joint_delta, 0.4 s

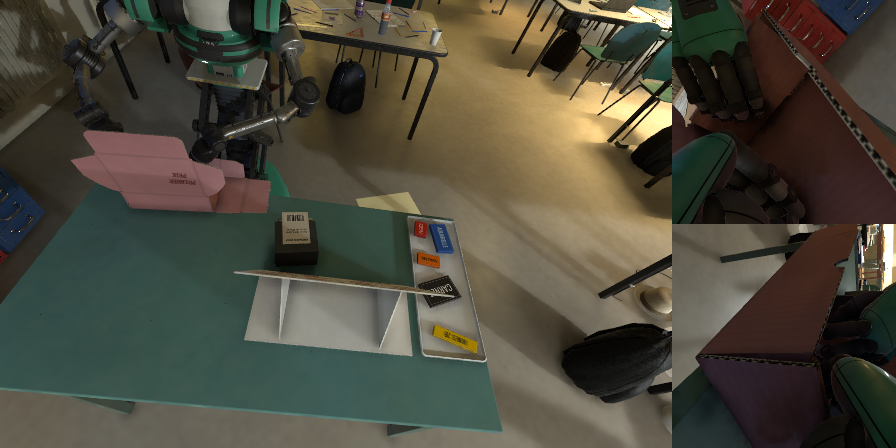R joints 45 46 -48 96 75 -45 -82, 577 -131 815, 64 3 -77, -11 99 -5, 29, tips 15 28 124, 21 74 126, 4 70 126, -13 67 122, -28 68 110. L joints 65 31 -69 83 75 -50 -45, 567 23 799, 26 2 -97, -13 99 -1, 0, tips 12 -42 123, 22 -49 125, 3 -51 126, -13 -51 121, -28 -53 109. Torso joints 231. Base. Camera 1220 448 1557, -62 6 -78, -7 99 13

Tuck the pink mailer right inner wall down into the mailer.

R478505526479583515434474t503526491i500481495m501490497r501494499l500498500 L496498495494498500497500t501498499i501499501m501501500r500500500 B500500500
